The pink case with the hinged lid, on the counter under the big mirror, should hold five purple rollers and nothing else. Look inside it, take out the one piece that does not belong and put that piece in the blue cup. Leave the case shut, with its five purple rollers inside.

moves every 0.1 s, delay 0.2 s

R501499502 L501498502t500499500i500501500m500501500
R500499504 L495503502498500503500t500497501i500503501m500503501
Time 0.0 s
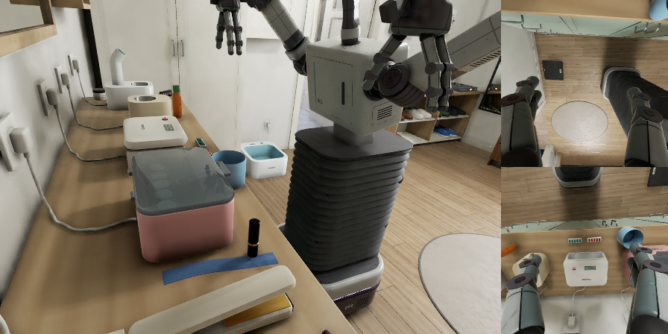C527 R484518472500600500538500408126t500425646i512574647m488574647e507476564 L566523376500600500462500592126t500575645i512426647m488426647e651482414

R498499508 L485511503495499507500t500487504i500510503m500510503
R495498514 L476520504492499510500t500495500i500505500m500505500
R492498520 L469526505490498513500t500494502i500505502m500505502
R491499524 L466528505489498515500t500487502i500510502m500510502
R491499524e496499518 L466528504489498516500t500500498i500501498m500501498
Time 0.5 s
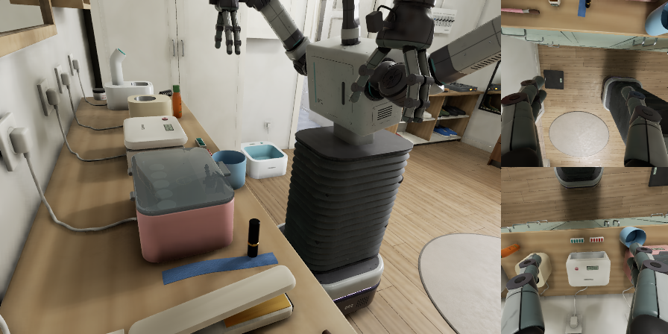C527 R481518477500600500538500408126t500425646i512574647m488574647e506476569 L556532377486599490460504591117t500567647i512433648m488433648e653485412

R492498521 L465529504488498517500i500499498m500499498
R495498515 L465530505488498517500t500505496i500497497m500497497
R498499509 L465530504488498516500t500499499i500502499m500502499e490499494
R499499505 L465530503488498516500t500495499
L464530504488498516500t500494500i500504500m500504500
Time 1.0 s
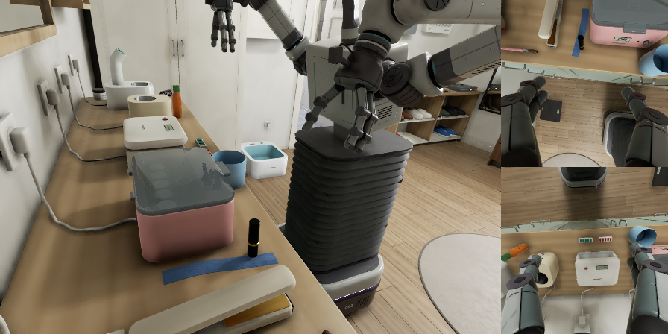C527 R478518485500600500538500408126t500425646i512574647m488574647e504476577 L536548378460587470454510588111t500565645i512436647m488436647e653488408

L465530504488498516500i500504500m500504500
L465530505488498516500i500504500m500504500
L465530506489499515500i500504500m500504500e459504479
L467527505490499514500t500494500i500505500m500505500
L473522502491499513500t500497500
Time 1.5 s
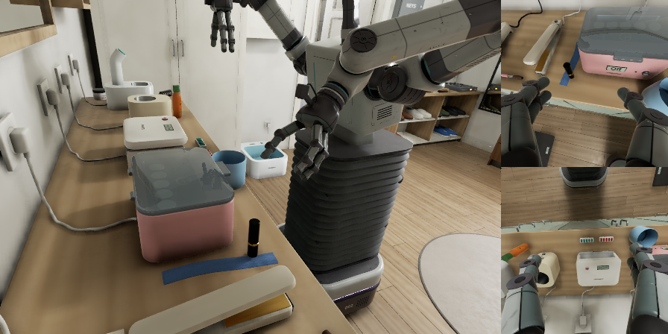C527 R478518486500600500538500408126t500425646i512574647m488574647e504476577 L516564380440565453448514585099t500559645i512442647m488442647e636484404

L481514501493499510500i500505500m500505500
Lt500499500i500504500m500504500
L499498502499499502500t500498500
Lt500497500
L501498501t500496500i500504500m500504500
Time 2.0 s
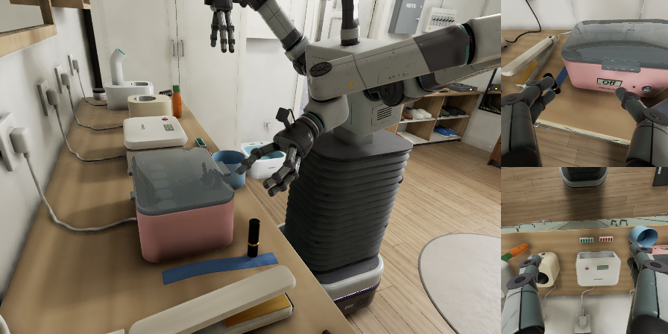C527 R478518485500600500538500408126t500425646i512574647m488574647e504476577 L508571380433552447445513583089t500555645i512448647m488448647e629495394

L501499500t500487500i500511500m500511500
Lt500499500i500501500m500501500
L502498500i500497500m500497500
R501498502 L502497501
hold
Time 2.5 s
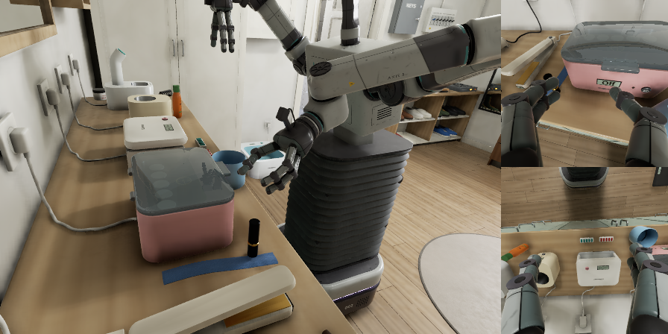C527 R478518485500600500538500408126t500425646i512574647m488574647e504476577 L508571380433552447445513582080t500549646i512452647m488452647e629496394

hold
hold
L491503498499501500500t500497500i500503500m500503500
L481506495t500493500i500504500m500504500
L477505494t500497500i500502500m500502500
L479498496t500497500i500505500m500505500
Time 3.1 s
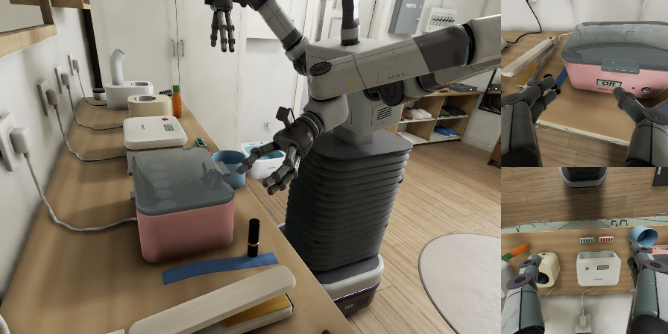C527 R478518486500600500538500408126t500425646i512574647m488574647e504476577 L505572380433551447446514583083t500550645i512451647m488451647e624497393

L487489500501501500500i500505500m500505500e484490504
L495482502t500496500
L496472502502500499500t500498500i500505500m500505500
L494469501503499497500t500495500i500505500m500505500
L490463500505499496500i500505500m500505500
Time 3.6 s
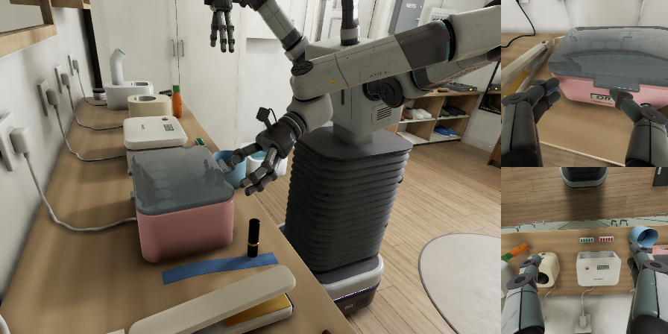C527 R478518486500600500538500408126t500425646i512574647m488574647e504475577 L498569378433553448446513583071t500545645i512457647m488457647e619492395

L486460498506498496500t500495500i500505500m500505500
L481456496508497496500t500495500i500505500m500505500
L477456495508497496500t500495500i500505500m500505500
L472458493508497496500t500495500i500505500m500505500
L470463491508497496500t500495500i500505500m500505500
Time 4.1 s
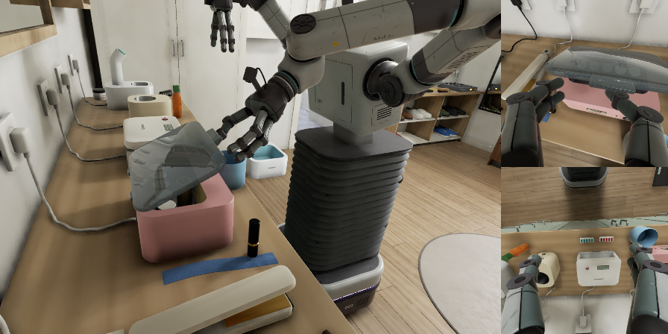C527 R478518486500600500538500408126t500425646i512574647m488574647e504476577 L490549377439563452444508582058t500538645i512463647m488464647e615483401

L466466489508497496500t500495500i500505500m500505500
L462469487508497496500t500495500i500505500m500505500e454508500
L460475486507497496500i500503500m500503500e449516499
L459479483506498496500t500487497i500510498m500510498e444522501
L464487485504499496500t500478493i500518495m500518495e446522505
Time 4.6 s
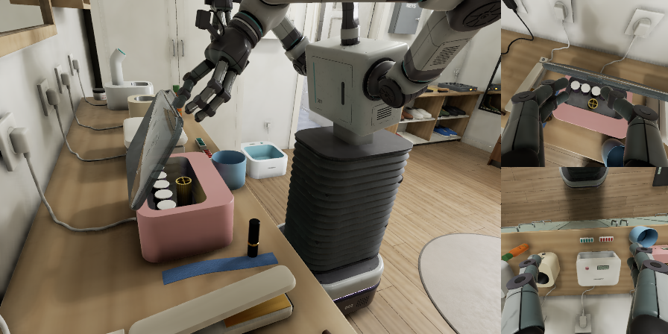C527 R478518486500600500538500408126t500425646i512574647m488574647e504475577 L471531371448575459440502580044t500531645i512470647m488470647e594485402

L470492487503500497500t500501500i500499500m500499500e452521507
L481497493502500499500i500494502m500494502e467516506
L491501497t500513504e480513502
L498501500500500500500i500496501m500496501
hold
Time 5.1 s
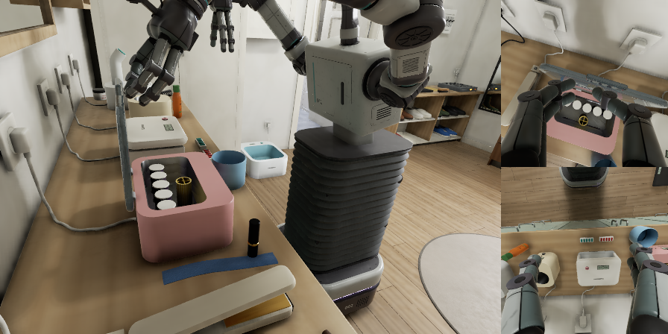C527 R478518486500600500538500408126t500425646i512574647m488574647e504475577 L455528364453581465439500579034t500526644i512475646m488475646e575494405

hold
hold
hold
hold
L501497502
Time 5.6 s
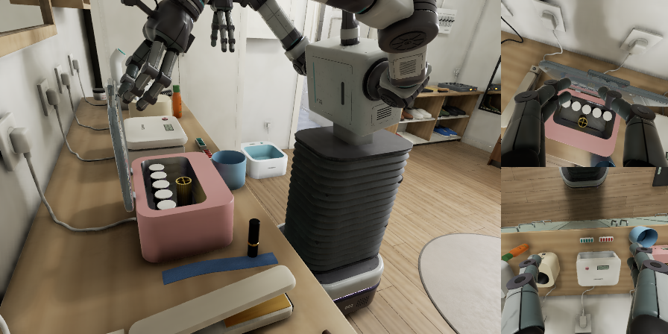C527 R478518486500600500538500408126t500425646i512574647m488574647e504475578 L455529364453581465439500579039t500529645i512472647m488472647e574494405

hold
L501497503
hold
hold
hold
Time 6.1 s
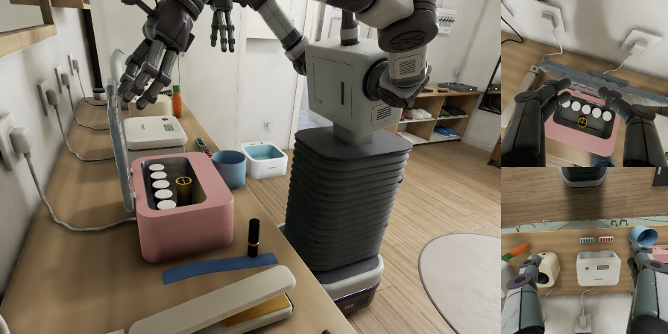C527 R478518486500600500538500408126t500425646i512574647m488574647e504475577 L455528364453581464439500579039t500529645i512472647m488472647e574494405

L505508505501502496500
L510518509504506492500
L513528512506508489500
L514532513507509487500
L515533514508510486500
L515534514508511486500
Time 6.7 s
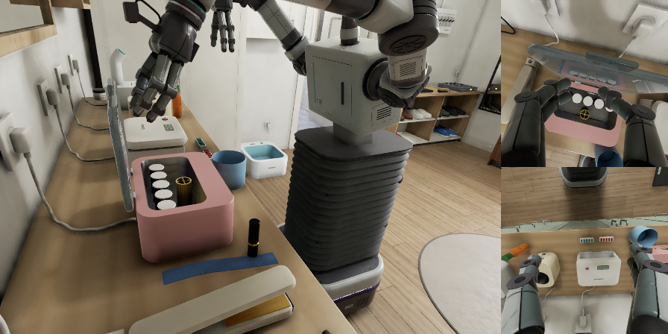C527 R478518486500600500538500408126t500425646i512574647m488574647e504475577 L459538368461588473446502584039t500529645i512472647m488472647e574497403

L516535515508511486500
L515534515507510487500
R501498502 L515535513506508488500
L513533512505506490500
L510527510504504494500e493516497
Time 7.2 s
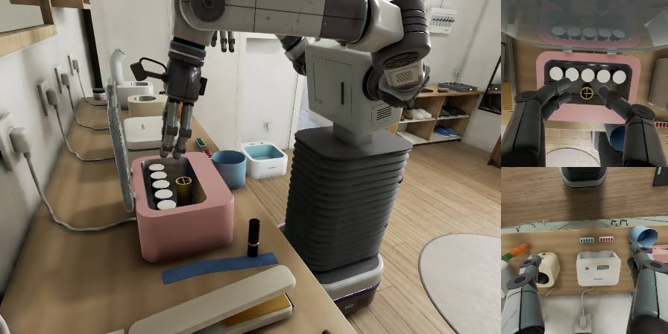C527 R478518486500600500538500408126t500425646i512574647m488574647e504475577 L467557375482598491464502593039t500529645i512472647m488472647e570504402

L507520508502503497500e495513496
L504510504
hold
hold
hold
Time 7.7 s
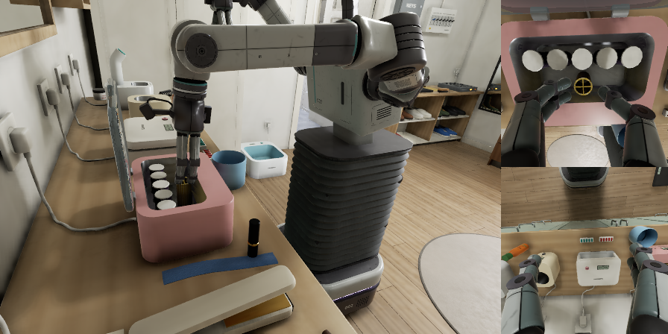C527 R478518486500600500538500408126t500425646i512574647m488574647e504475578 L471569378490599496470500595039t500529645i512472647m488472647e570508400

hold
hold
L501505501
L501511500500499500500
L501512501
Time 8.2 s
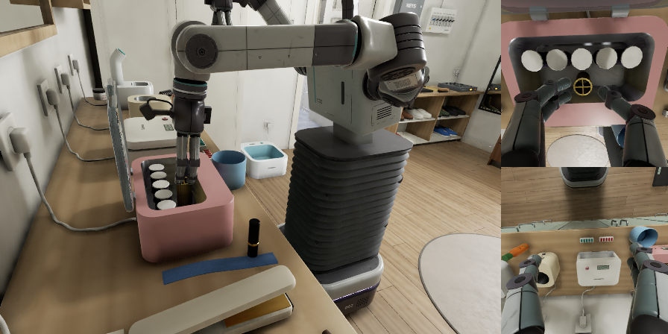C527 R478518486500600500538500408126t500425646i512574647m488574647e504475578 L471569378490599496470500595039t500529645i512472647m488472647e570508400

L501508501
L501503501
hold
L501498502
hold
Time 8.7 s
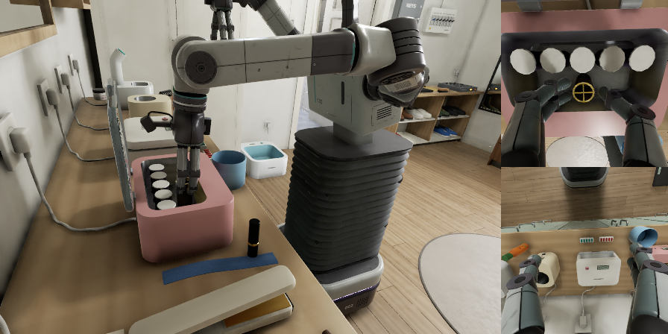C527 R478518486500600500538500408126t500425646i512574647m488574647e504475578 L471575378490599497469500595039t500529645i512472647m488472647e570510399

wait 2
Lt500495500i500506500m500506500
hold
Lt500495500
Lt500495500i500506500m500506500
Lt500495500i500506500m500506500
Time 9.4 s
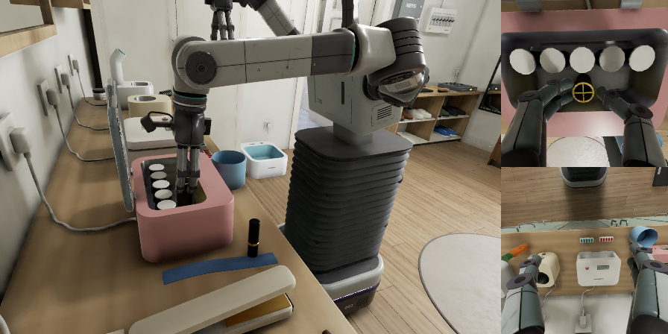C527 R478518486500600500538500408126t500425646i512574647m488574647e504475578 L471575378490599497469500595030t500524645i512477647m488477647e570510399

Lt500495500i500506500m500506500
Lt500497499i500502499m500502499
Lt500492497i500505498m500506498
Lt500487495i500509496m500509496
Lt500486495i500510496m500511496
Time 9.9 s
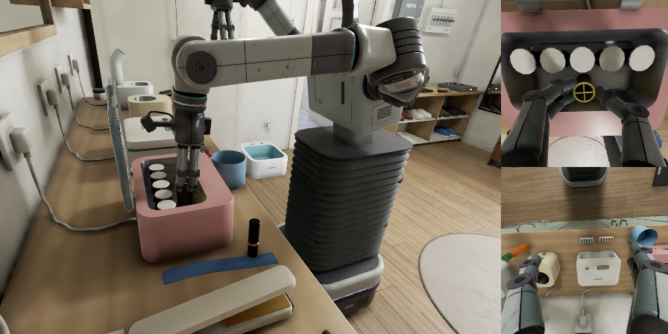C527 R478518486500600500538500408126t500425646i512574647m488574647e504475578 L471575378490599497469500595025t500522646i512481647m488480647e570510399

L501495501i500511496m500511496
L501489501i500510497
L501479502
L501470502
L501460502
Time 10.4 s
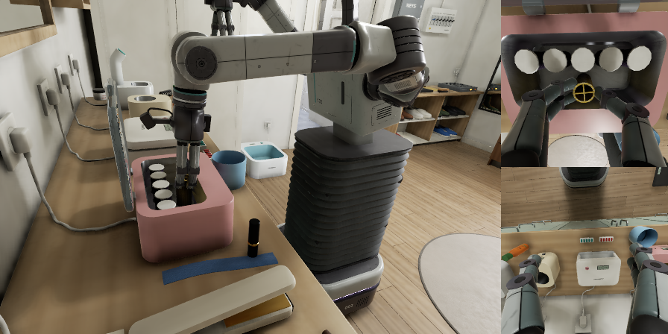C527 R478518486500600500538500408126t500425646i512574647m488574647e504475578 L471571378490599497469500595023t500521645i512482646m488481647e570508400

L501453502
L506457511500496499500e497490507
L512469527500489499500
L518482540500483500500
L520491545500481500500
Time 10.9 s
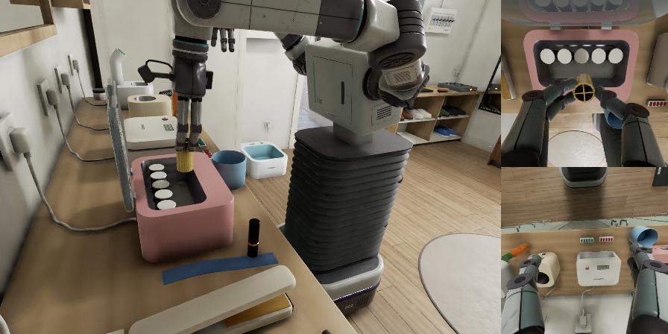C527 R478518486500600500538500408126t500425646i512574647m488574647e504475578 L473551383491599496462500592023t500521645i512482646m488481647e572500402

L521499546500481500500
L520506545500482500500
L520511544500482500500e509495499
L519514543501481499500
L517516539501482499500
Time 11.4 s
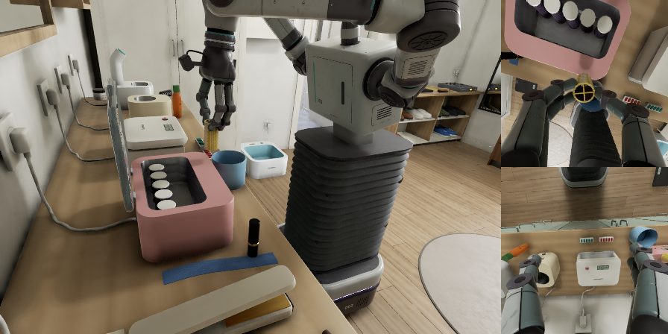C527 R478518486500600500538500408126t500425646i512574647m488574647e504475577 L484552406492599492433500574023t500521645i512482646m488481647e583493401

L514515532500485500500
L510512523500490500500
L505505510
L501500503501499500500
hold
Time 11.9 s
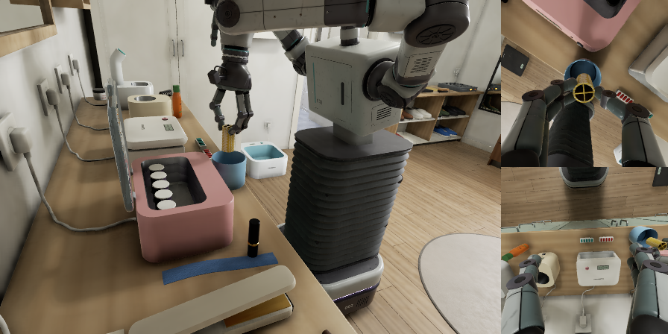C527 R478518486500600500538500408126t500425646i512574647m488574647e504476577 L490559420494599491418500557023t500521645i512482646m488481647e585490401

hold
hold
L501508500
L500519499
L500528499
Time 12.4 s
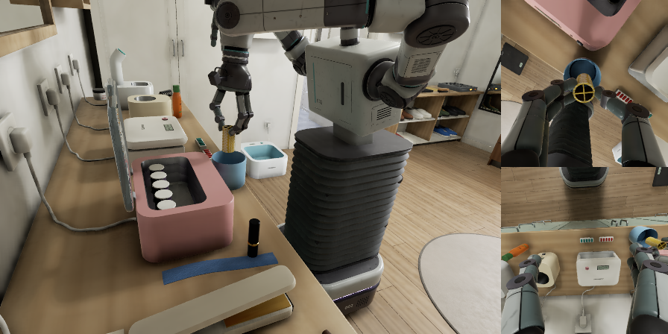C527 R478518486500600500538500408126t500425646i512574647m488574647e504476577 L490561419494599492418500557023t500521645i512482646m488481647e585491401

L500529500
L501527501e492512496
L501520502
L501514502
L501507501t500490497i500507498m500508498
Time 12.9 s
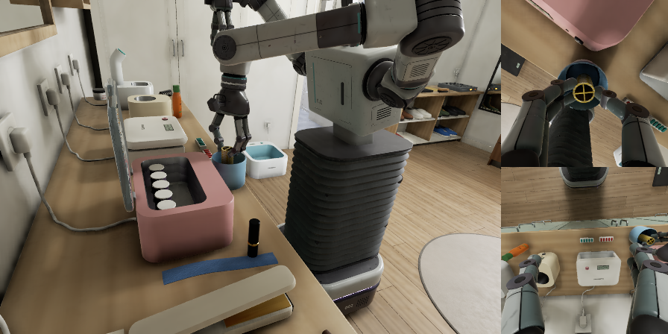C527 R478518486500600500538500408126t500425646i512574647m488574647e504476577 L490575419494599492418500557023t500521645i512482646m488481647e582496399

L501502501t500496499i500502499m500503499
Lt500501500i500499500m500499500
Lt500501500i500499500m500499500
Lt500502500i500498500m500498500
Lt500502500i500498500m500498500
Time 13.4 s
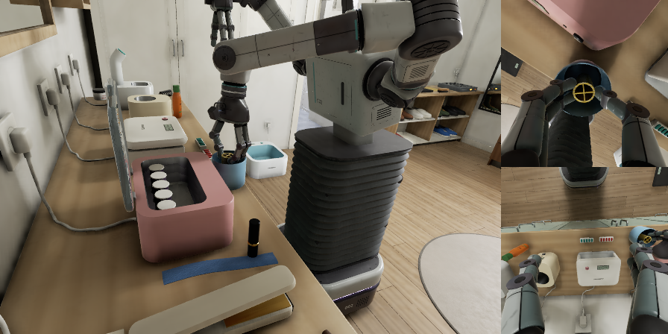C527 R478518486500600500538500408126t500425646i512574647m488574647e504476577 L490578419494599492418500557026t500523646i512480647m488479647e582496399

Lt500504500i500497500m500496500
Lt500502500i500496500
hold
hold
hold
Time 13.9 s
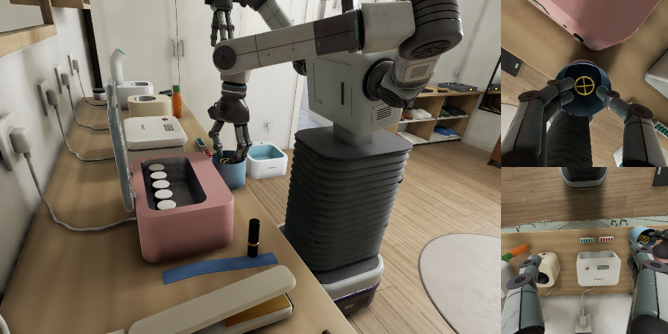C527 R478518486500600500538500408126t500425646i512574647m488574647e504476577 L490578419494599492418500557034t500526646i512476647m488475647e582496399

hold
L500493501
L500485500500499501500
L496472495501494505500
L492461488502488508500
L489456483502486510500
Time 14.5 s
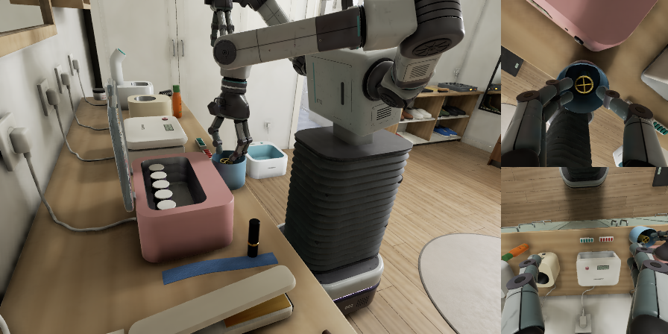C527 R478518486500600500538500408126t500425646i512574647m488574647e504476577 L489572418491599492416497554034t500526646i512475647m488475647e584495399

L488457480502486510500e508497499
L486459478502485510500e505499499
L485462476502485510500
L484462476502486511500
L484462474502486511500
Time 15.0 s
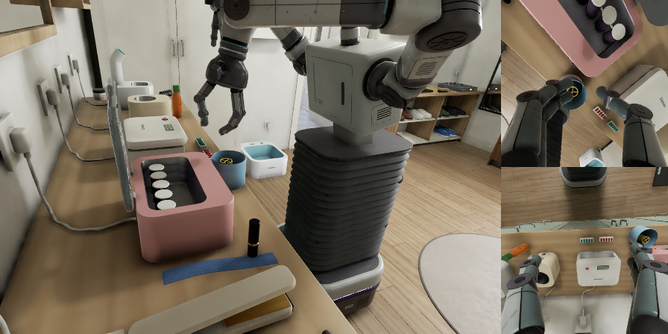C527 R478518486500600500538500408126t500425646i512574647m488574647e504476577 L481550406476597492407479530034t500526646i512475647m488475647e590492399

L483465474502486511500
L481467472502485511500
L479468471502485511500
L477471471502486511500
L476475471502486510500
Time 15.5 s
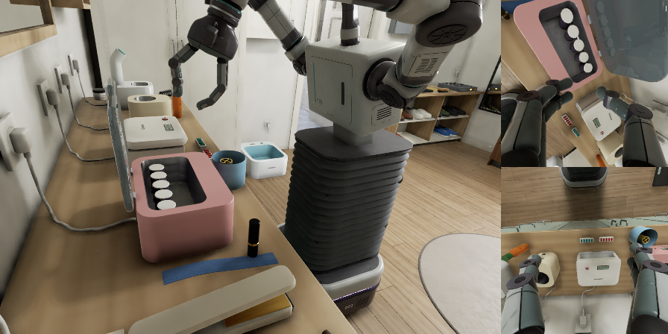C527 R478518486500600500538500408126t500425646i512574647m488574647e504476577 L470532390459591488409459502034t500526646i512475647m488475647e588490401

L474478470502486510500
L470482469502485511500
L469487470502486511500e468513508
L474493478501489509500e471518504
L478497484500491507500e474526501
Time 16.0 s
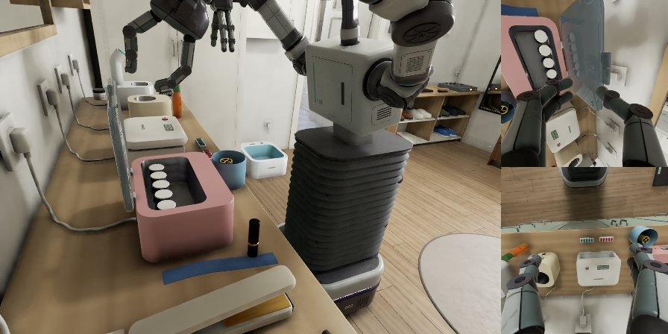C527 R478518486500600500538500408126t500425646i512574647m488574647e504476577 L455522374447583481420444477034t500526646i512475647m488475647e576492405

L486499489500493505500e479526499
L494501494500496503500
hold
hold
hold
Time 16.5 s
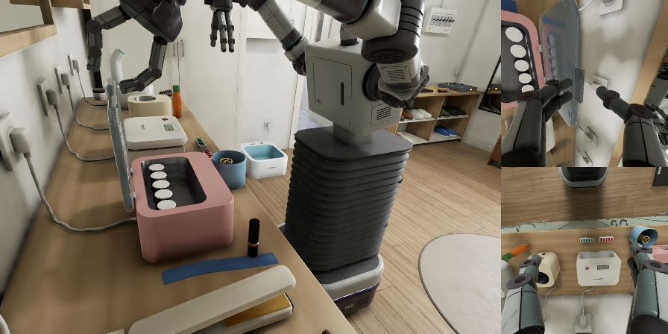C527 R478518485500600500538500408126t500425646i512574647m488574647e504475577 L447522368443579476428439469034t500526646i512475647m488475647e570500404

hold
hold
hold
L501499503
hold
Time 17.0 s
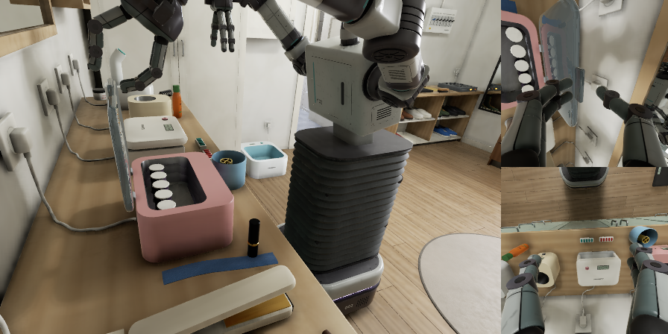C527 R478518486500600500538500408126t500425646i512574647m488574647e504476577 L447522368443579476428438469034t500526646i512475647m488475647e570500404

hold
hold
L502505502t500499500m500501500
L503513502t500497500i500503500m500503500
L504516502t500496499i500503499m500503499
L506513504t500498500i500502500m500503500
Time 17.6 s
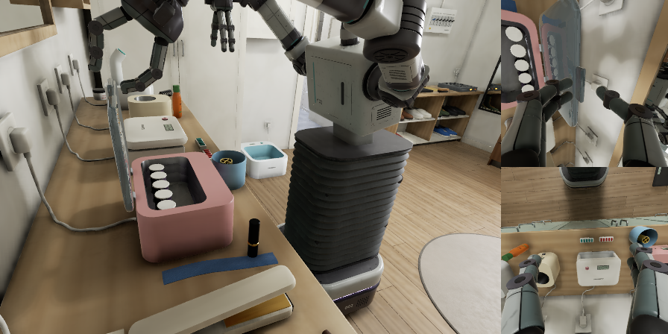C527 R478518486500600500538500408126t500425646i512574647m488574647e504475577 L448524368443579476428438469033t500526646i512475647m488475647e571500403

L513508507499500502500t500498500i500501500
L522504511498500504500t500494498i500504499m500505499e529502484
L531502515497500506500t500489497i500508498m500508498e540502481
L537504517497500507500t500487496i500510497m500510497e545503482
L539510519497500507500i500508498m500508498e546507484
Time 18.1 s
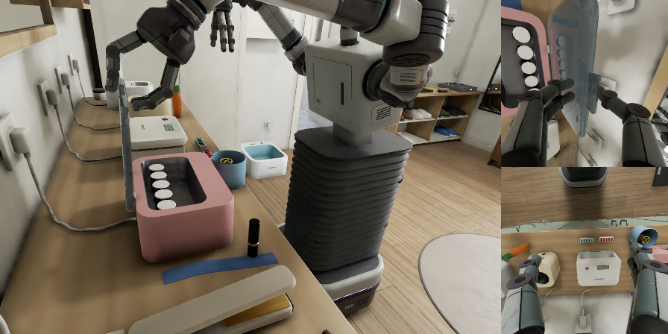C527 R478518486500600500538500408126t500425646i512574647m488574647e504475578 L454530371440576474430435470024t500520645i512479646m488480646e585501395

L538515519497501507500t500507503i500496502m500495502e544511486
L536519518497501507500t500510504m500494502e543515488
L535523517497500507500t500511503i500494502m500493501e539519490
L531528516497500506500t500504501i500497501m500497501e532522492
L529532515497500506500t500500499i500499500m500500499e530526493
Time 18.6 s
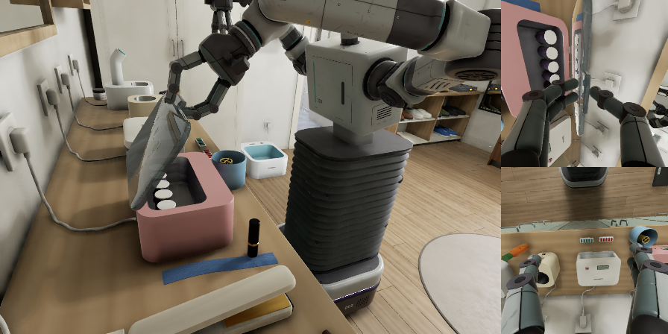C527 R478518486500600500538500408126t500425646i512574647m488574647e504475577 L474538379430565470440424475022t500520646i512481646m488481647e611507387

L525534512497500507500i500501500m500501500
L522537511497500507500
L517535509497500506500
L513532507498500505500
L508526505498500504500
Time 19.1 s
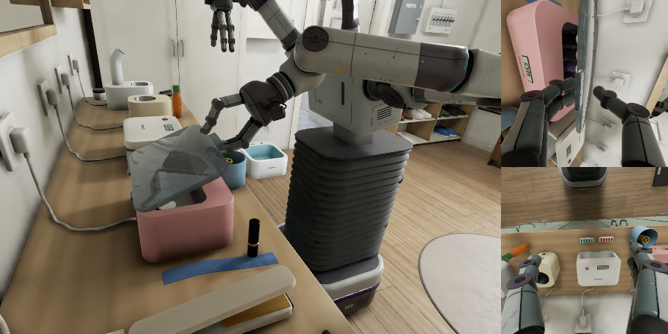C527 R478518486500600500538500408126t500425646i512574647m488574647e504476577 L487557385422553467451415479025t500522645i512479647m488479647e626521385

L505521504498500503500
L503514502499500502500
L502509502
L501504501500500501500
L501500501
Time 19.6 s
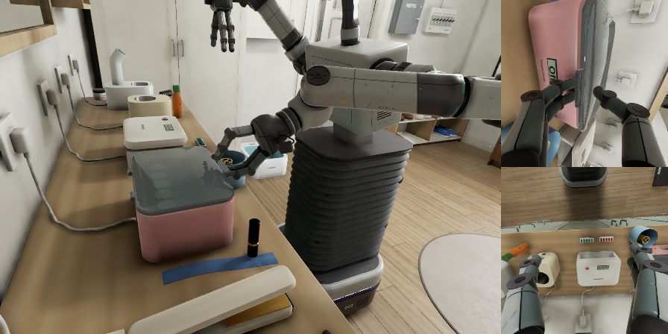C527 R478518486500600500538500408126t500425646i512574647m488574647e504476577 L490569386419548465456412481025t500521645i512480647m488479647e628526384

hold
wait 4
L501497500
hold
hold
hold
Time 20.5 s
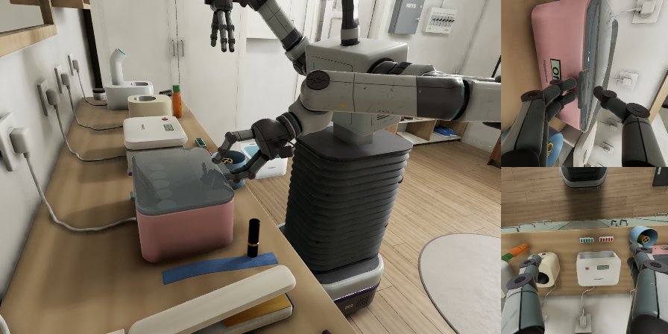C527 R478518486500600500538500408126t500425646i512574647m488574647e504476577 L491570386419547465457412481025t500521645i512480647m488480647e629526384

L508497505t500503501i500497500m500497500
L517496509
L526494513501500497500t500506500i500493500m500494500
L531489515502500494500t500502500i500498500m500498500
L527478513503500492500t500506500i500494500m500494500
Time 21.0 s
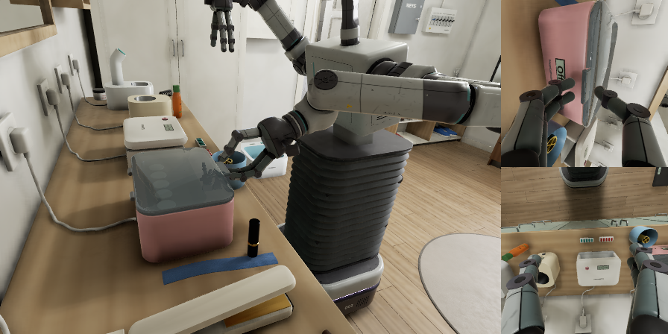C527 R478518486500600500538500408126t500425646i512574647m488574647e504476577 L497569389420549466455413481031t500525646i512477647m488477647e635531385

L520468510504500491500t500502500i500498500m500498500
L514461508504500491500t500507500i500493500m500493500
L512459507504500491500t500501500i500498500m500499500
L510462506503500493500t500506500i500494500m500494500
L508470505502500495500t500506500i500494500m500494500
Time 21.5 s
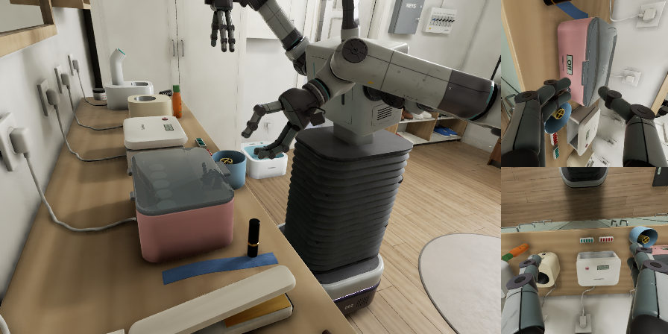C527 R478518486500600500538500408126t500425646i512574647m488574647e504476577 L508553394428563469442422475044t500531646i512470647m488470647e639533386

L505483504501500497500
L502493502
hold
L500498501
hold
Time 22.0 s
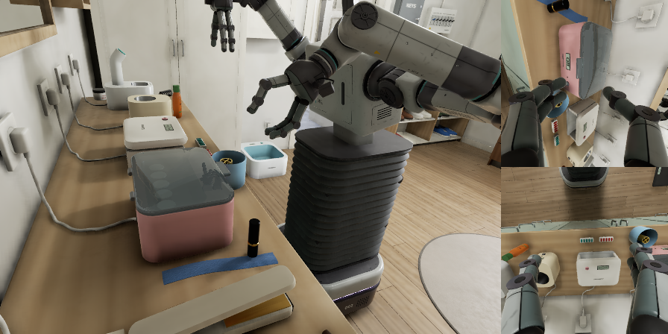C527 R478518486500600500538500408126t500425646i512574647m488574647e504476577 L510546395432567471439425474055t500537646i512465647m488465647e638529386

hold
hold
hold
hold
hold
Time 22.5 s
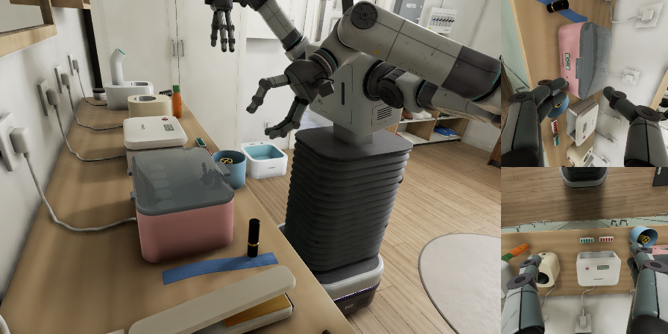C527 R478518486500600500538500408126t500425646i512574647m488574647e504476577 L510546395431567471439425474055t500537646i512465647m488465647e638529386

hold
hold
hold
hold
hold
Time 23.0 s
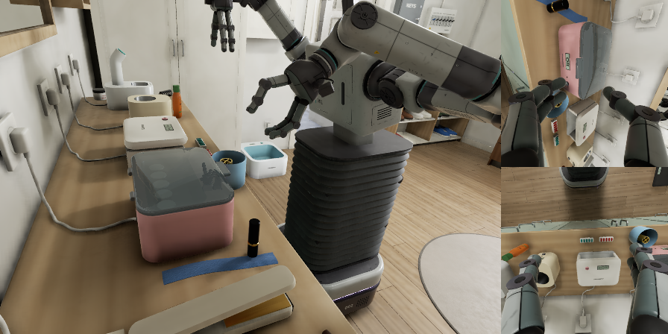C527 R478518486500600500538500408126t500425646i512574647m488574647e504476577 L510546395431567471439425474055t500537646i512465647m488465647e638529386

done
